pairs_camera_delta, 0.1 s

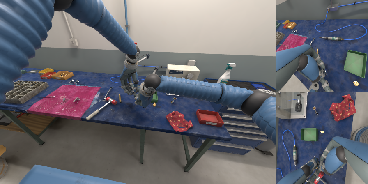R -23 15 769, -64 -8 76, 48 73 49, 2, tips 26 56 197, 29 96 200, 11 72 101, -19 69 90. L -30 -14 811, 27 90 34, 66 9 -74, 3, tips 26 -63 196, 36 -91 199, 7 -93 199, -23 -94 195. Camera 641, 0 -80 -59

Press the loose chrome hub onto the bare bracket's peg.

R: position x=-3 y=-1 z=+3 rotation rx=+0.7 ry=-0.7 rz=+0.4 grip=-1 thumb thumb_x=+4 thumb_y=+14 thumb_z=-4 index index_x=+3 index_y=-16 index_z=-5 middle middle_x=+0 middle_y=+0 middle_z=+0 ring ring_x=+0 ring_y=-1 ring_z=+0 | L: position x=+1 y=+0 z=-2 rotation rx=-0.3 ry=-0.3 rz=-0.1 grip=-3 thumb thumb_x=+1 thumb_y=-22 thumb_z=-9 index index_x=+0 index_y=+18 index_z=-8 middle middle_x=+1 middle_y=+9 middle_z=-4 ring ring_x=+0 ring_y=+4 ring_z=-1
